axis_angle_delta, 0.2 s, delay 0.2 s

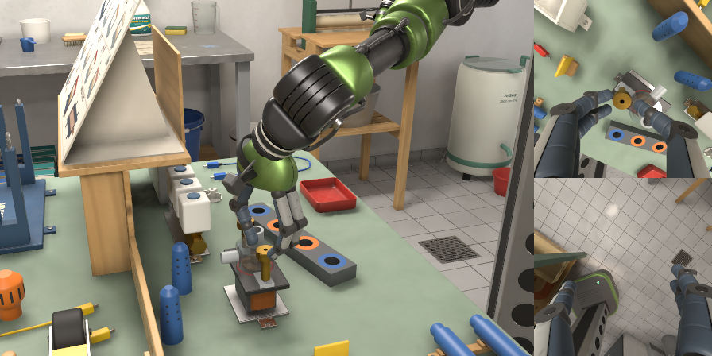R 327 -441 172, 16 -7 -99, -24 -97 3, 126, tips 0 -75 146, 12 74 147, -12 74 147. L 336 669 137, 1 0 -100, 92 -39 1, 30, tips 0 24 145, 12 -23 147, -12 -22 147. Base. Camera 121 1376 548, 27 -88 -39, -96 -29 1

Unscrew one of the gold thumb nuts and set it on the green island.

right position: 0.0 0.0 0.0; rotation: 0.58 -0.81 -0.04 0.1
left position: -0.1 -0.1 -1.0; rotation: -0.01 0.00 -1.00 41.1; gripper: 3.0; thumb: 0.0 -0.1 0.0; index: 0.0 0.0 0.0; middle: 0.0 0.0 0.0
base: 0.0 0.0 0.0
